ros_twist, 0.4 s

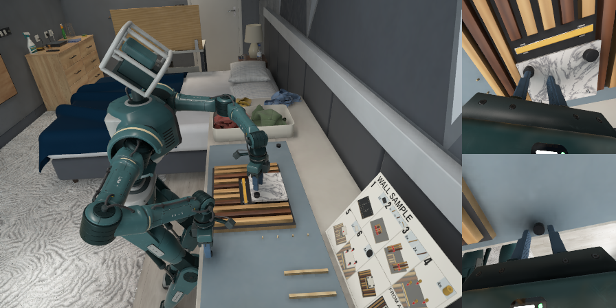R 264 -369 43, 0 0 -100, -1 -100 0, 35. L 464 -111 105, 0 0 -100, 49 87 0, 33. Base. Camera 358 -1075 858, 0 85 -53, 100 -4 -5

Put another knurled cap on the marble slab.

right_twist: {linear: {x: 0.000, y: 0.000, z: -0.034}, angular: {x: 0.01, y: -0.01, z: 0.00}}
right_gripper: {position: 0.035}
left_twist: {linear: {x: 0.067, y: 0.181, z: 0.017}, angular: {x: -0.01, y: 0.00, z: 1.08}}
left_gripper: {position: 0.033}
cmd_vel: {linear: {x: 0.000, y: 0.000}, angular: {z: 0.000}}
